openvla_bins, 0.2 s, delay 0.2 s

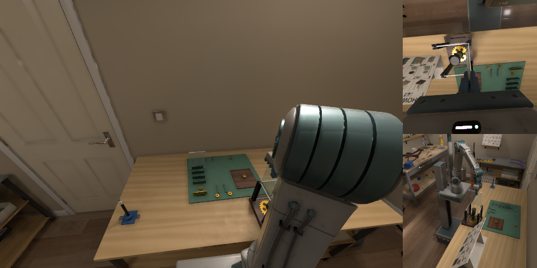R 321 180 591, 0 83 55, -99 6 -9, 2. Base. Camera 811, 0 -83 -55

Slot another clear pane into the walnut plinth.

128 154 146 128 128 128 0 128 128 128
